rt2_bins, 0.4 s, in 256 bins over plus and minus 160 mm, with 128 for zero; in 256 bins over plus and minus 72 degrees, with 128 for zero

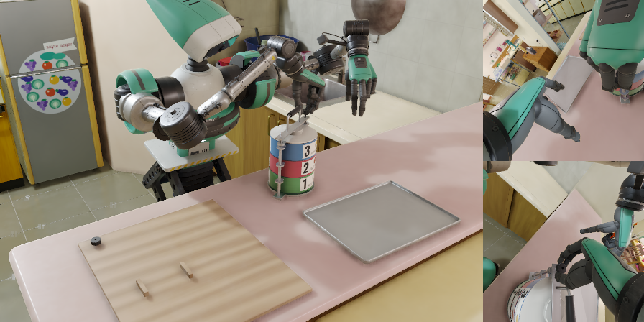R 357 195 215, 6 -1 -100, -4 100 -1, 18, tips 15 29 125, 23 61 125, 7 62 125, -10 43 56, -22 41 51. L 427 313 228, 0 1 -100, -87 50 1, 96, tips 15 12 123, 23 -102 125, 6 -106 125, -10 -40 66, -21 -39 59. Base. Camera 1362 -645 701, -76 47 -45, 53 85 -1

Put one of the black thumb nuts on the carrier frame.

0 128 128 127 128 128 128 248 128 128 128 128 128 128 128 128 128 128 128 128 128 128 128 128 128 128 128 128 128 0 128 128 128 128 128 128 128 128 128 128 128 128 128 128 128 128 128 128
